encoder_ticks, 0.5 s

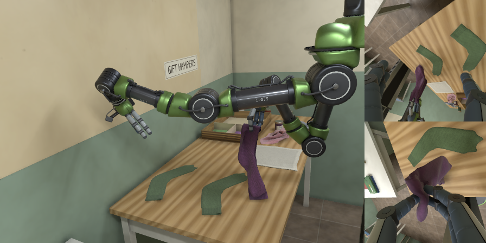R joints -13 6 147 58 -99 155, 377 3 1078, 10 46 -88, -19 -86 -47, 1, tips 0 -13 145, 12 5 147, -12 5 146. L joints 17 75 37 38 -108 150, 717 334 1147, -42 -22 -88, 76 -61 -21, 126, tips 0 75 145, 12 -74 146, -12 -74 146. Torso joints 582. Base. Camera 38 1169 1500, 49 -82 -29, -87 -48 -8
1899,2113,3724,2706,925,3815,1,0,-13,145,12,5,147,-12,5,146,2241,2905,2468,2483,821,3750,126,0,75,145,12,-74,146,-12,-74,146,582,0,0,2048

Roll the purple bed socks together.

1905,2114,3722,2717,925,3816,0,0,12,132,12,-15,136,-12,-14,136,2241,2904,2469,2484,821,3750,126,0,75,145,12,-74,147,-12,-74,146,582,0,0,2048
